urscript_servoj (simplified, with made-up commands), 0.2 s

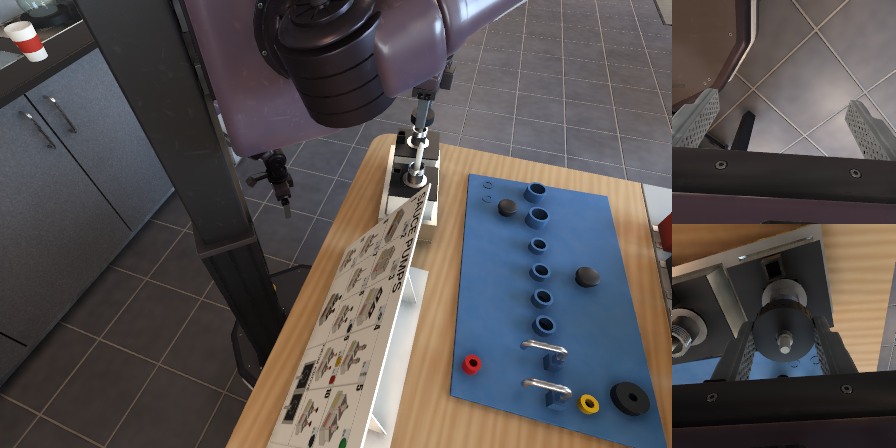R joints 108 3 -113 105 -64 12 -126, 371 44 995, 0 0 -100, 68 73 0, 48. L joints -38 4 16 68 -15 -31 -3, 60 331 543, 0 0 -100, 0 100 0, 110. Torso joints 810. Base. Camera -48 -532 1478, 20 59 -78, 93 -36 -3
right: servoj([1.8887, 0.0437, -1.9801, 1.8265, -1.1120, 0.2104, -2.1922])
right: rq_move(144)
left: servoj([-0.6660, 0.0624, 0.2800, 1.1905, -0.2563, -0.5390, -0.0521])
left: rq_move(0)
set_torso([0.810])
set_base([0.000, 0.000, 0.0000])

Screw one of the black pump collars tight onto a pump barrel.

right: servoj([1.8529, 0.0312, -2.0095, 1.8132, -1.0888, 0.1727, -2.1966])
right: rq_move(166)
